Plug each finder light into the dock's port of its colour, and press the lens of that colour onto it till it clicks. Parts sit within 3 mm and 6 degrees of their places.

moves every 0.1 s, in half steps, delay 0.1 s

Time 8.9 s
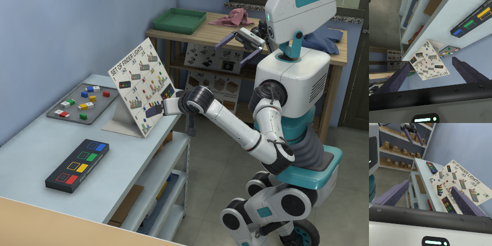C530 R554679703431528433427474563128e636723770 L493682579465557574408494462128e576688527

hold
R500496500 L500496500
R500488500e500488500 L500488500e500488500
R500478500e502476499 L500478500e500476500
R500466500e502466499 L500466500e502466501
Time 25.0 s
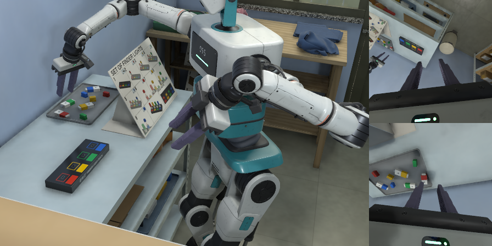C530 R390703650473593524435500424041e455623693 L499648486445578531512544411050e599630473

R437544589502478504500 L423538559522476466500
R457562559502484502500 L425538559520476468500
R480574528500492502500 L427540557518476466500e374520490
R494568506 L425540555516476464500e380514500
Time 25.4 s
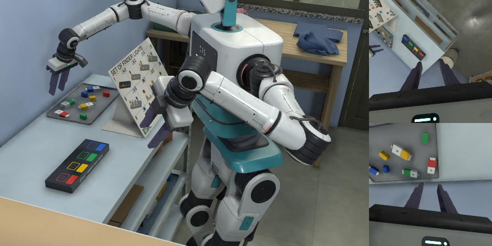C530 R376714671468593519449501414041e457629698 L480657501462584538542552426050e571636465

R500554498 L425542557514476466500
R502538498 L427542557512476466500
R500524498 L427542557510476464500
R500512500 L427542555510476464500
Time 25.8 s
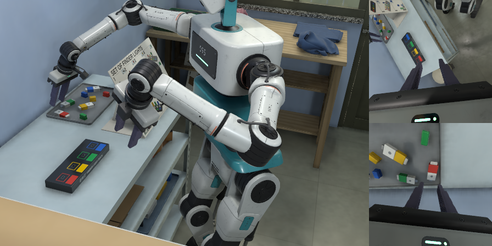C530 R375726672468593519450500413041e455634696 L464666514479588543567545441050e544639468

L425544555508474464500
L427544555506474464500
L427544555504476464500
L435540547502478468500
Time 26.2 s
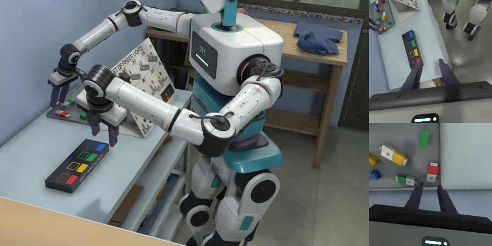C530 R375728672467593519450500413041e455634696 L447676526497588547587525458050e519640479

L443534539500480474500
L458526529500486480500
L468520522500490486500
L478514514498492492500
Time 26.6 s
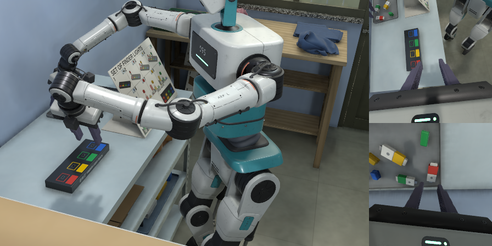C530 R375728672467593519450500413041e455634696 L435684536510587548596505471050e502639495

L484508508498494494500
hold
hold
hold
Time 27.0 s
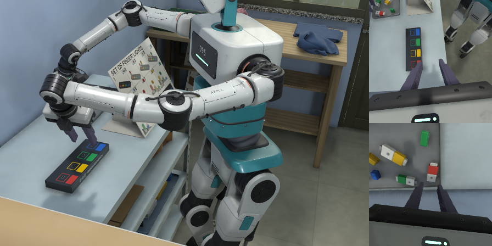C530 R375728672467593519450500413041e455634696 L432686538513587548597499475050e497638502

R500508502 L500500500
R500518504
R500530504
R502536502
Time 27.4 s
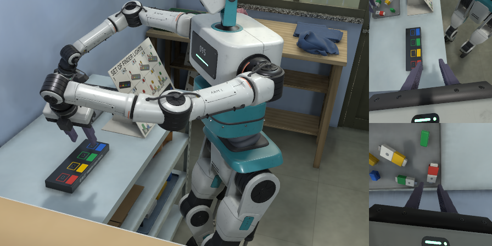C530 R375729672467593519450500413041e455635695 L432686538513587548597500475050e498638502

R500534500
R500526500
R500518498500498500500
R500512500
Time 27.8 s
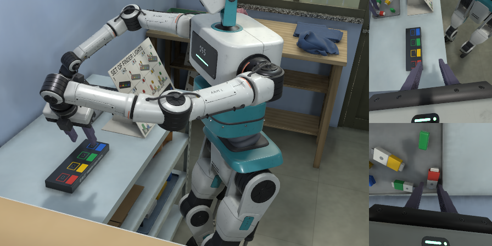C530 R375736673467593519450500413041e454638694 L432686538513587548597500475050e498638502

R500506500
hold
R500500500500500500477
hold
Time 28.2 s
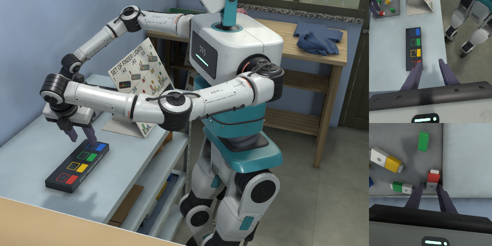C530 R375738673467593519451500413041e454639693 L432686538513587548597500475050e498638502

hold
hold
hold
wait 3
R500480500
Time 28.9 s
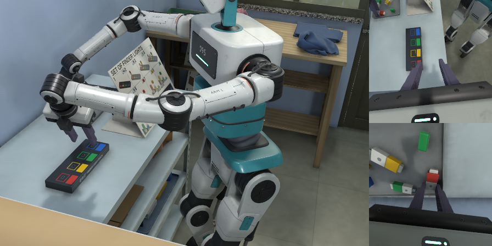C530 R375738673467593519451500413029e454639693 L432686538513587548597500475050e498638502

R500458500
R500434500
R500416498e512460516
R500396500e510454516
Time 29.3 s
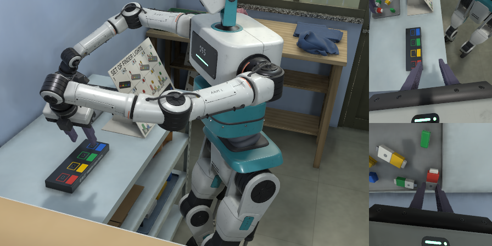C530 R375730673467593519451500413029e455636696 L432686538513587548597500475050e498638502

R504386494500504498500
R521406460496514494500
R539440423494524488500
R549466399492530486500
